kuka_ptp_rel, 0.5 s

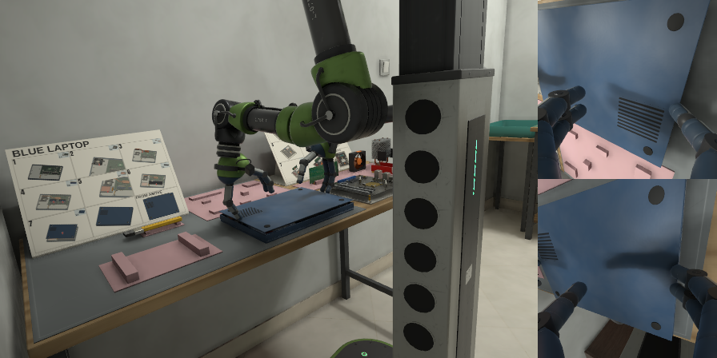R joints -3 -34 114 69 -74 87, 263 -50 69, 8 45 -89, -16 -88 -45, 97, tips 0 -57 145, 12 57 147, -12 57 147. L joints -4 -23 119 -13 -95 -98, 302 169 70, -9 -44 -89, 16 88 -45, 97, tips 0 58 145, 12 -56 146, -12 -55 146. Torso joints 725. Base. Camera -351 770 343, 68 -69 -24, -73 -68 -9

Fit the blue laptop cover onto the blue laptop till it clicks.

R: PTP_REL {A1 0.13, A2 0.02, A3 -1.08, A4 0.37, A5 0.44, A6 -0.94}
R: GRIP(81.0)
R: SET_index({index_x 0.0, index_y -0.9, index_z -0.5})
R: SET_middle({middle_x 0.0, middle_y -1.8, middle_z -0.9})
L: PTP_REL {A1 -0.07, A2 -0.20, A3 -0.79, A4 0.01, A5 0.97, A6 0.28}
L: GRIP(81.9)
L: SET_thumb({thumb_x 0.0, thumb_y -2.1, thumb_z -0.1})
